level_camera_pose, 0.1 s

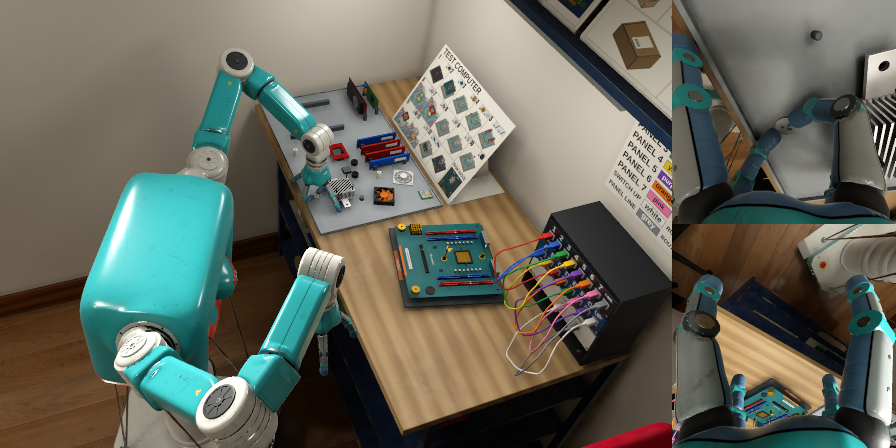R 23 1084 690, 0 100 -1, -18 1 98, 126, tips 0 -73 123, 72 0 123, 0 72 123, -72 0 123. L 11 1318 1321, 0 100 0, 64 0 77, 15, tips 0 15 111, 88 0 115, 0 -14 111, -91 0 113. Base. Camera 1326, 4 73 68, 100 -5 0
R506771422500600499482501598126t500500500i500500500m500500500r500500500 L503830580500600500564500577015t500500500i500500500m500500500r500500500 B500500500

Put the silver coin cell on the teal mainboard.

L503829580500600500564500577000t500499499i496500502m500507496r503500503
